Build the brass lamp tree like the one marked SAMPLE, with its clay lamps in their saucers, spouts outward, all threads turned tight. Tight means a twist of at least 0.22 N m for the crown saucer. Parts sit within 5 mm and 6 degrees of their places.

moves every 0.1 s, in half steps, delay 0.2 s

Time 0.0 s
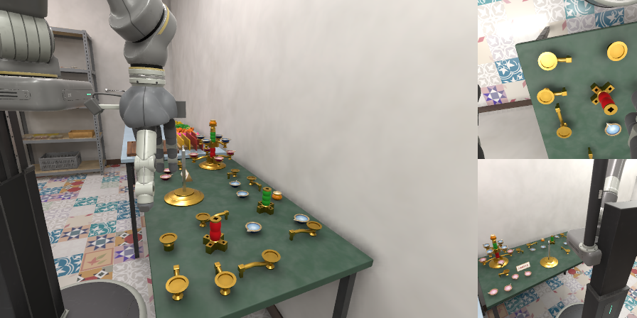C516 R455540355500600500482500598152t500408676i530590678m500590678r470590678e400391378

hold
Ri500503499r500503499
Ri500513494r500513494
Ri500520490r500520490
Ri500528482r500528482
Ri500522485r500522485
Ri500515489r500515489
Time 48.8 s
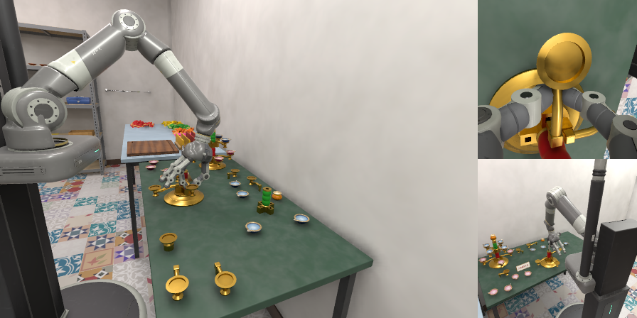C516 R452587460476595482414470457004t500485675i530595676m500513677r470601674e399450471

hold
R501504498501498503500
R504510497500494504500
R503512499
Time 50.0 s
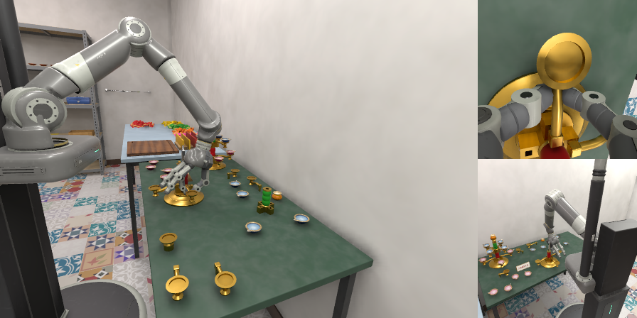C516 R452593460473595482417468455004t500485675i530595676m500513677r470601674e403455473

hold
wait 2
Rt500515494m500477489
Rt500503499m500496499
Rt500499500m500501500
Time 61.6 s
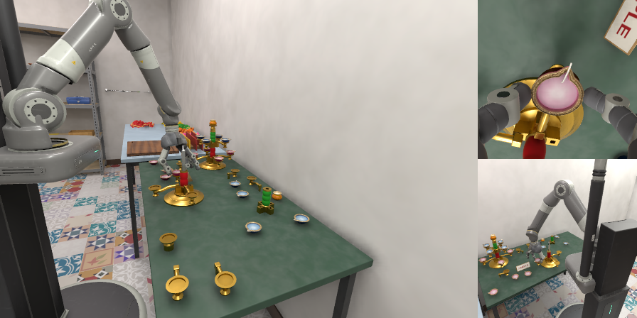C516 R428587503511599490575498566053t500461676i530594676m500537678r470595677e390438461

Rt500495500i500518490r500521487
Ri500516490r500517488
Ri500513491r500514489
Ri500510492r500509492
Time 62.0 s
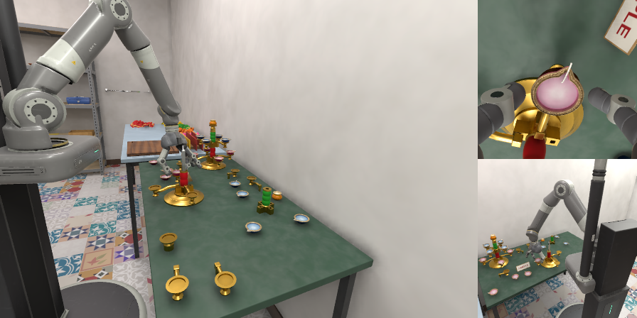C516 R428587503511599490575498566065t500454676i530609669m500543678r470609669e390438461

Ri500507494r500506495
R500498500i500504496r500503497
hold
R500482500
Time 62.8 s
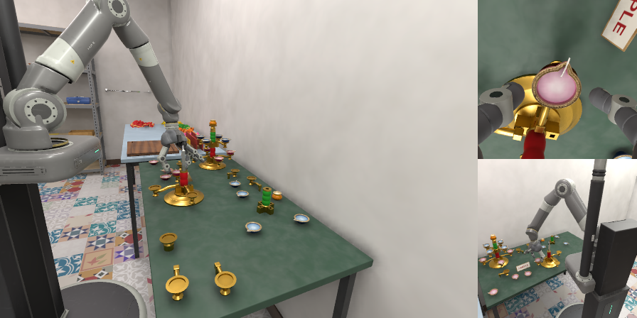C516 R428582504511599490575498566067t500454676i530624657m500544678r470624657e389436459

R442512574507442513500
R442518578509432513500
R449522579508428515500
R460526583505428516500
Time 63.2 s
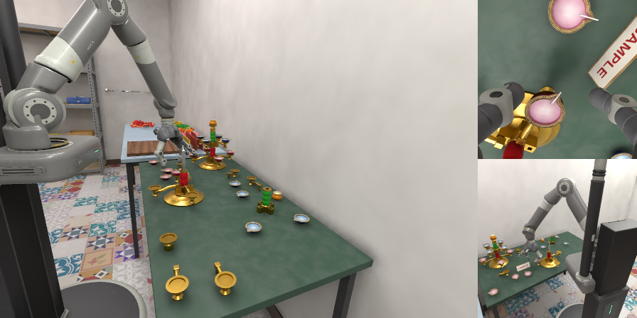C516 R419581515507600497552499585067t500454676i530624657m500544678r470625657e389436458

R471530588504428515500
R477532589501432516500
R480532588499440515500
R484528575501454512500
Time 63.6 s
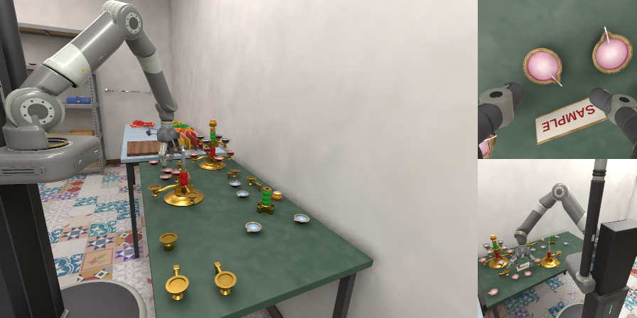C516 R409586534496600501500499600067t500454676i530624657m500544678r470625657e399446465

R488520555500470509500
R493512532502484505500
R497504514502494501500
hold
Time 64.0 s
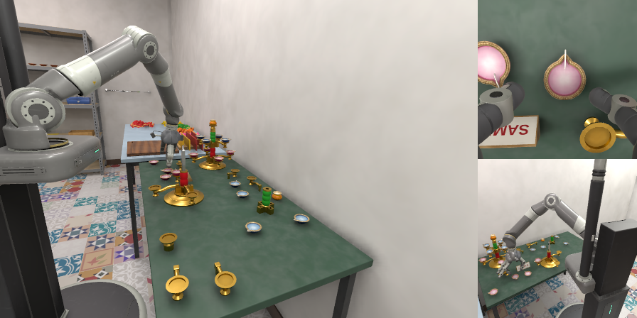C516 R405592550487599496465499593067t500454676i530624657m500544678r470625657e407462475

hold
hold
R499522497
R497542496500498500500
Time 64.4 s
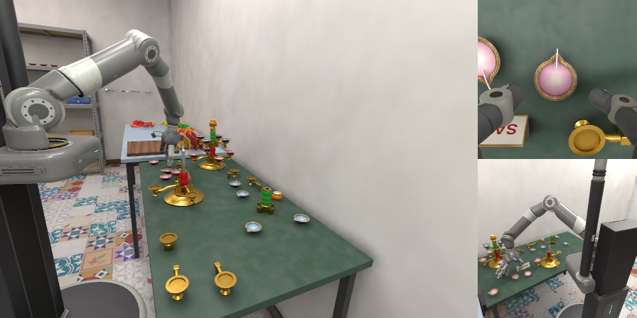C516 R405593552487599497462498592067t500454676i530624657m500544678r470625657e407463477

R496544498
R497532501
R496520498
R498512499502500501500
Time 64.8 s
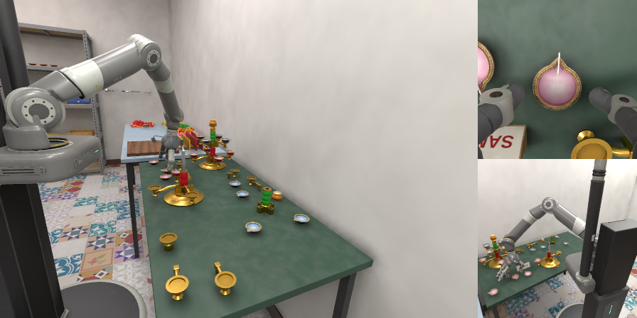C516 R405599551486599496461498592067t500454676i530624657m500544678r470625657e408467479

R500506500
hold
hold
Rt500504500m500496500
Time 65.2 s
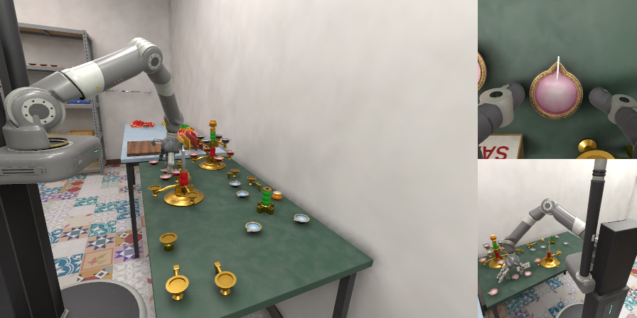C516 R404603551486599497461497592067t500454676i530624657m500544678r470625657e409469480

Rt500512500m500489500
Rt500503500i500499501m500496500r500498501
Rt500502500i500501500m500498500r500499500
Rt500501500m500499500
Rt500505499i500498502m500494499r500500501
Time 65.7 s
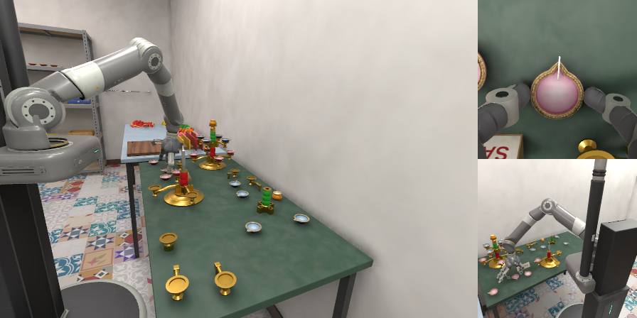C516 R404603551486599497461497592055t500459676i530624657m500538678r470623658e409469480

Rt500508499i500493506m500489498r500497503
Rt500501500i500499500m500499500r500501500
Rt500503499i500499500m500496499r500499501
Rt500506499i500495504m500491498r500494505
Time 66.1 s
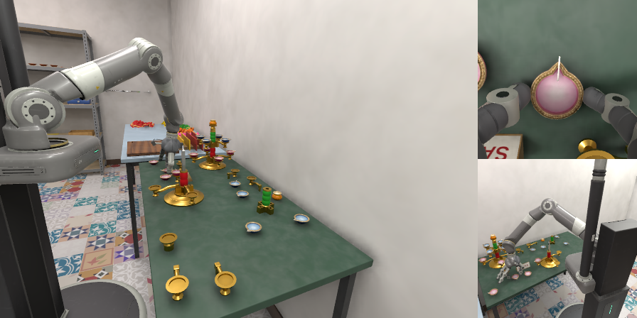C516 R404603551486599497461497592052t500461676i530621660m500536678r470622659e409469480

R500496500i500493506m500489498r500491507
R500480500t500507499i500492506r500491507
R501462494i500492506r500495504
R498452468i500492505r500498501
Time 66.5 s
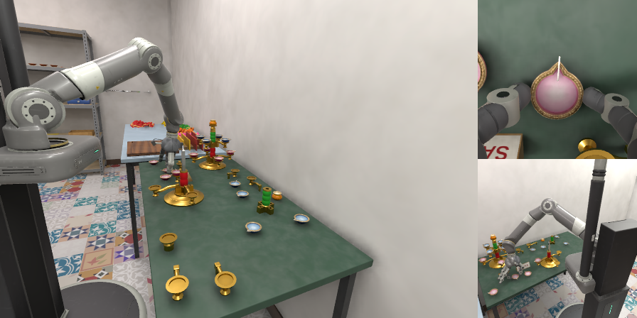C516 R404602551486599497461497592051t500461676i530617663m500536678r470613666e409469479

R496452437i500492505r500499500
R499450410500498500500i500492505r500499501
R502450394i500492505r500495503
R504454386500498500500i500492505r500494504
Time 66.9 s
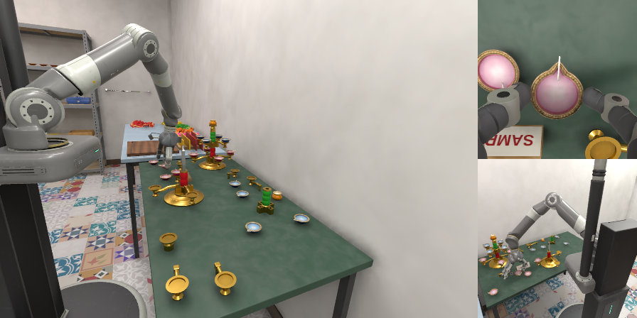C516 R404592542486599498461497592051t500461676i530608669m500536678r470608670e408459473

R507460385i500491504r500496502
R510468382497496501500i500494503r500498501
R514476379497496501500
R518488379i500498501r500497501
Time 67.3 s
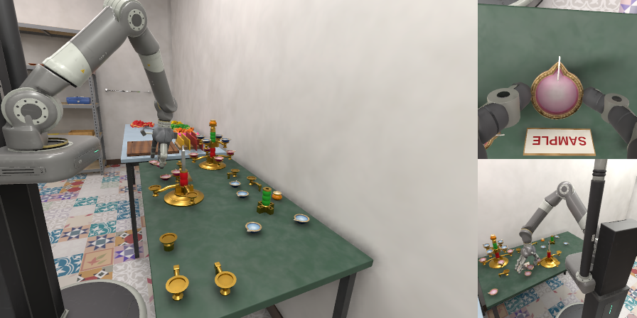C516 R405583517487599498459496591051t500461676i530598675m500536678r470603673e405443454

R521494378498498499500
R525500380498496499500
R525504380r500496502
R526508390498498499500r500495502
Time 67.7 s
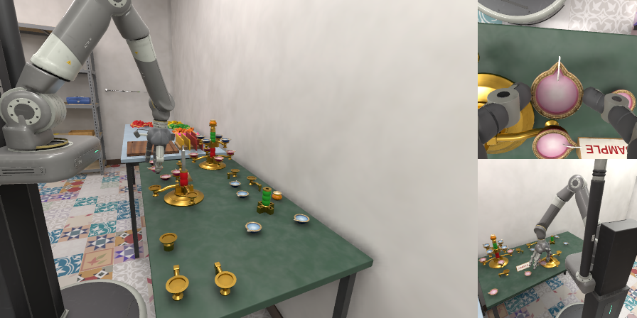C516 R409580491488599498457497590051t500461676i530595676m500536678r470600674e401433437

R525510405498498499500
R520508429
R515506452
R508502475
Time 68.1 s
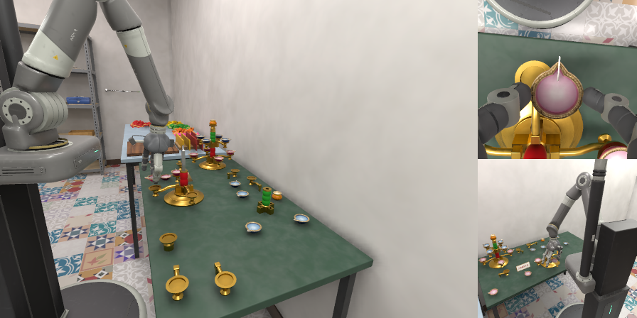C516 R415582468488599498456497590051t500461676i530595676m500536678r470596676e398429425

hold
hold
hold
R500508500
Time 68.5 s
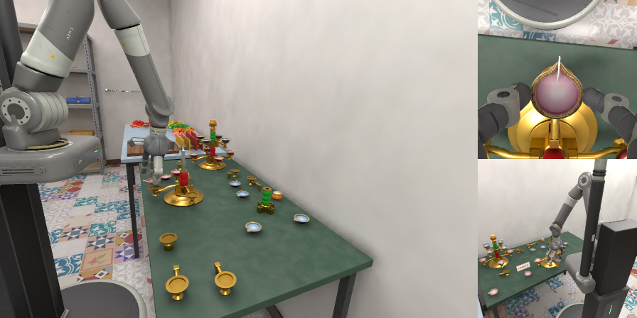C516 R416582463488599497456497590051t500461676i530595676m500536678r470595676e398429422

R500516500501498498500
R500518500
R500514500
R500510500
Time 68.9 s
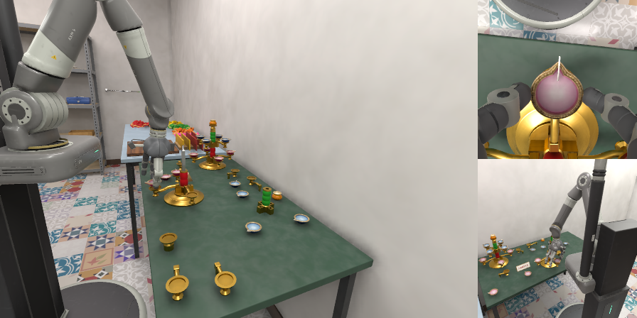C516 R416585463489599497455497589051t500461676i530595676m500536678r470595676e399430423

R500506500
hold
hold
hold
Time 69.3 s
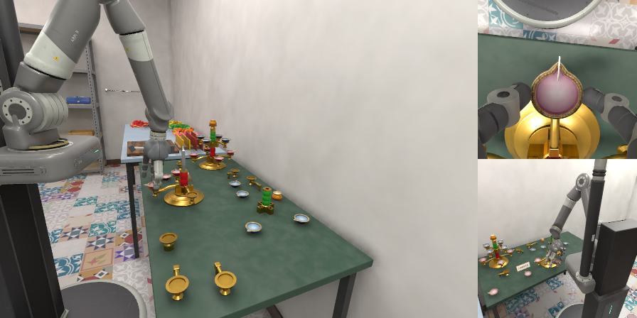C516 R416587463489599497455497589051t500461676i530595676m500536678r470595676e401431424

R500500500t500503499m500495499
Rt500501500m500499500
Rt500498500m500501500
Rt500497500m500503500
Rt500496500m500504500
Rt500493500i500509496m500507500r500508496
Rt500495500i500518490r500516491
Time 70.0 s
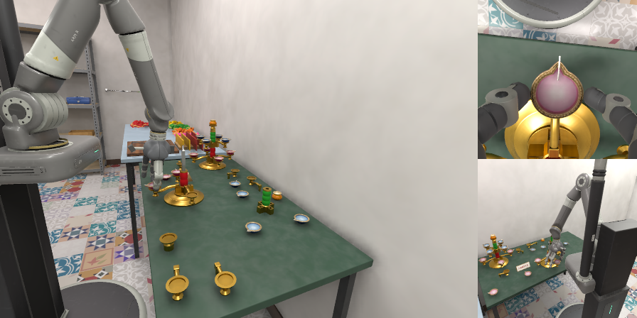C516 R416587463489599497455497589055t500459676i530595676m500538678r470595676e401431424

Rt500496500i500519489m500504500r500517490
Ri500516489r500516490
Ri500514490r500513491
Ri500510492r500510492
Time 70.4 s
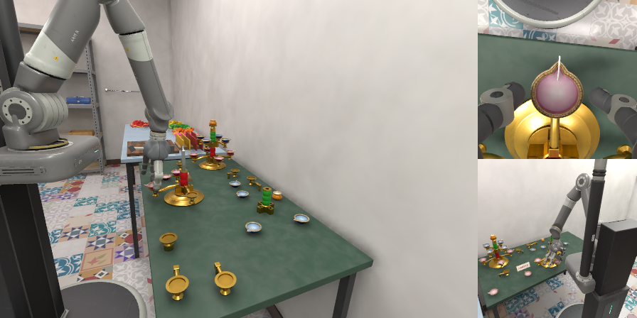C516 R416587463489599497455497589066t500454676i530612667m500544678r470610668e401431424

Ri500507494r500508494
Rr500505496
R500498500
R500482500i500501499
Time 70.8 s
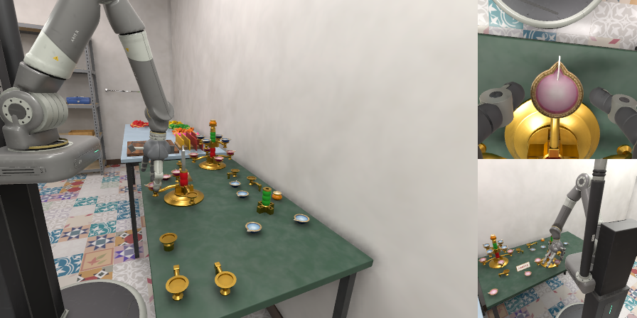C516 R416587463489599497455497589067t500454676i530623658m500544678r470623658e401431424

R500456500r500502498
R493452519
R483468552501500498500
R476484587502500496500
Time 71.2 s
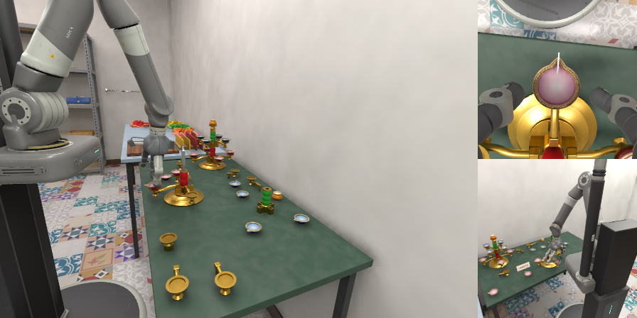C516 R416581464489599497455497589067t500454676i530624657m500544678r470622659e397429422

R468492612503498495500
R464502621504498493500
R465512621504498493500
R475524620504498496500
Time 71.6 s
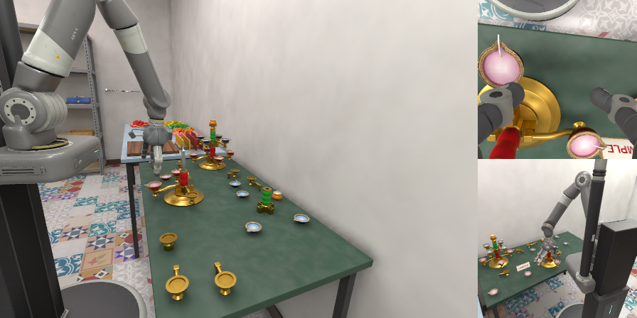C516 R410577484493600498454498589067t500454676i530624657m500544678r470623659e394428429

R488536617504498496500
R500544610504500496500
R508548600504500496500
R511544580
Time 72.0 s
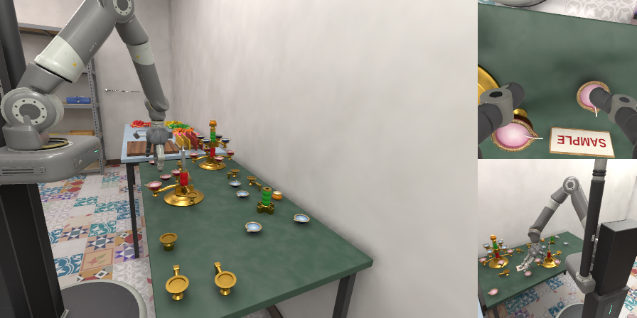C516 R406584510497600500453498588067t500454676i530624657m500544678r470623659e399435447

R511534553504498497500
R510520530
R505508512
hold
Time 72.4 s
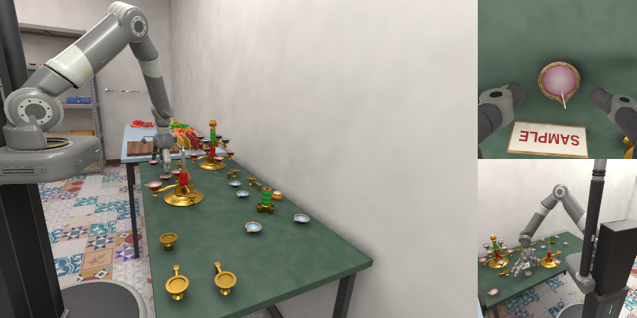C516 R407592525498600501452498588067t500454676i530624657m500544678r470623659e403446461

hold
hold
hold
R501522498
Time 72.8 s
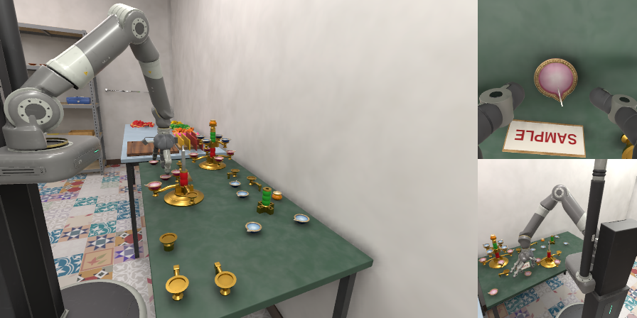C516 R408593526499600502452498588067t500454676i530624657m500544678r470623659e403447462

R501542498500498500500
R500542500
R499532502
R498520499
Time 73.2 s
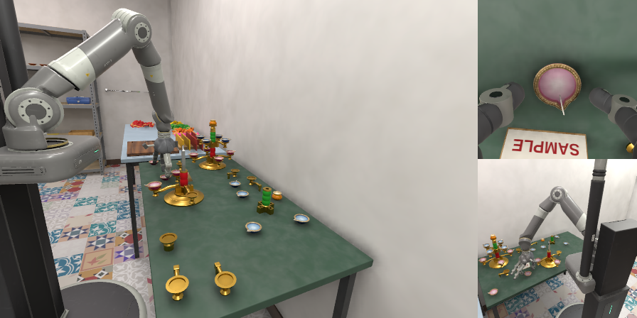C516 R408598526498600502452498588067t500454676i530624657m500544678r470623659e405450465

R500514500
R500506500
hold
hold
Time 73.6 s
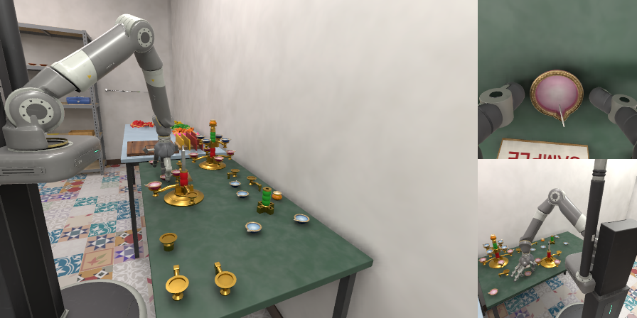C516 R408603526499600502452498587067t500454676i530624657m500544678r470623659e406453468

hold
Rt500504500m500496500r500502498
Rt500512500m500488500
Rt500503500i500499501m500495500r500501499
Rt500502500i500501500r500502498
Rt500505500m500496500
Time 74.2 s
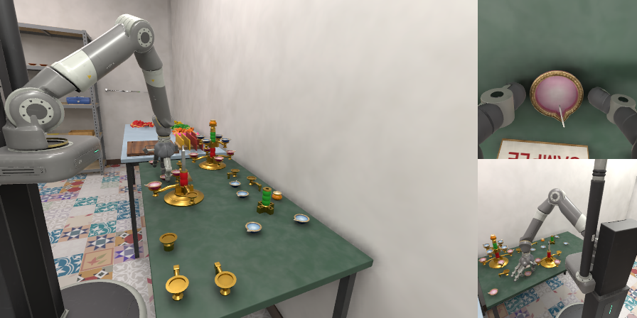C516 R408603526499600502452498587061t500456676i530624657m500541678r470622659e405453468

Rt500505500r500503497
Rt500505500
Rt500501499
Rt500504499i500499501m500493498r500501499
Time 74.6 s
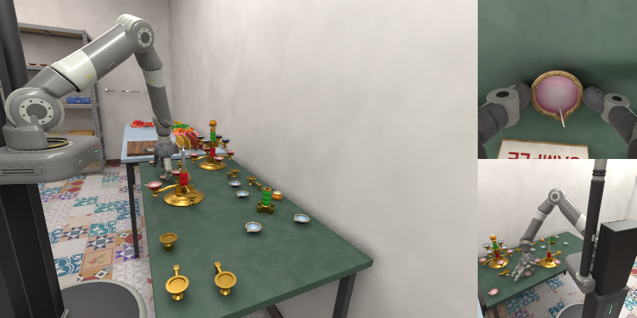C516 R408603526499600502452498587051t500461676i530624658m500536678r470621660e405453468

Rt500506498i500494505m500489497r500496503
R500496500i500491508r500493506
R500480500t500507499i500491507m500489498r500492506
R503460499500502500500t500507499i500492506r500495504
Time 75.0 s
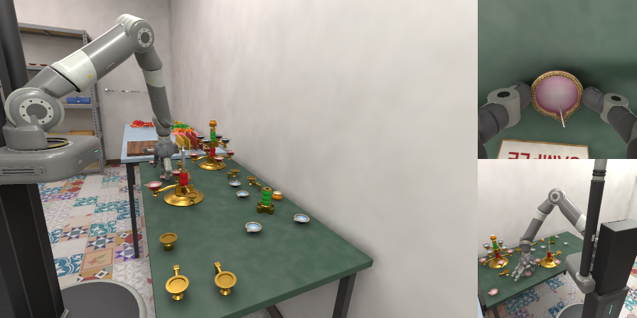C516 R408603526499600502452498587050t500462676i530622660m500535678r470619662e406453468

R508436497500512500500i500493505r500496503
R518418496500522500500r500495503
R538412488500532500500r500497502
R559418481499538502500
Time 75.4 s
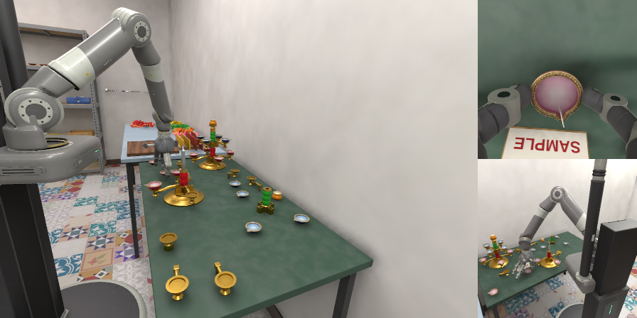C516 R409594526499600502455498589049t500462676i530609670m500535678r470611668e404448463

R581432474499542502500i500501499r500497502
R595448467499546502500
R603466460499552502500r500498501
R607482453499556502500
